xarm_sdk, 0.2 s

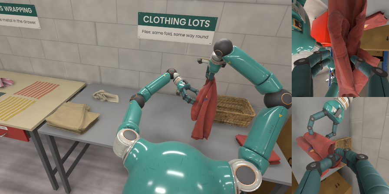R 510 -69 466, 61 5 -79, 79 4 61, 0, tips 0 -7 144, 12 -4 143, -12 5 147. L 514 -29 302, -53 -77 -35, 83 -56 -1, 47, tips 0 33 146, 12 -31 146, -12 -31 146. Base. Camera -399 9 828, 82 24 -52, 31 -95 4
right.set_servo_cartesian([509.8, -68.9, 465.7, 142.2, -0.8, 93.7])
right.set_gripper_position(0)
right.move_thumb(0.0, -7.5, 144.4)
right.move_index(11.5, -4.0, 142.9)
right.move_middle(-11.5, 4.7, 147.4)
left.set_servo_cartesian([514.3, -28.8, 301.7, -179.0, 69.5, 56.5])
left.set_gripper_position(319)
left.move_thumb(0.0, 33.1, 145.6)
left.move_index(11.5, -31.3, 146.2)
left.move_middle(-11.5, -31.5, 146.4)
base.move(0.0, 0.0, 0.0)

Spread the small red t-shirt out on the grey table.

right.set_servo_cartesian([509.7, -68.8, 465.8, 142.2, -0.8, 93.7])
right.move_thumb(0.0, 15.9, 130.4)
right.move_index(11.5, -16.5, 135.7)
right.move_middle(-11.5, -17.5, 135.4)
left.set_servo_cartesian([509.5, -34.4, 299.4, -179.1, 69.5, 56.5])
left.move_thumb(0.0, 33.3, 146.1)
left.move_index(11.5, -31.0, 145.9)
left.move_middle(-11.5, -31.1, 146.9)
base.move(-0.1, 0.2, 0.0)
